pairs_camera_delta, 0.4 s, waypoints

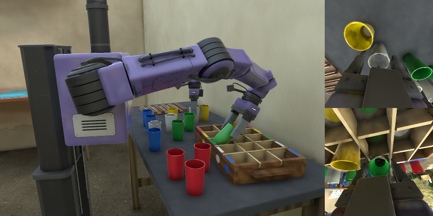R 248 84 841, -51 85 12, 16 24 -96, 68. L 171 13 1236, 2 97 24, -18 24 -95, 74. Base. Camera 384, -3 -97 -24

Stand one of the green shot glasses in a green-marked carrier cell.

R: position x=-1 y=+0 z=+0 grip=-20 | L: position x=+0 y=+0 z=+0 | base forward=+0 left=+0 turn_left=+0.0
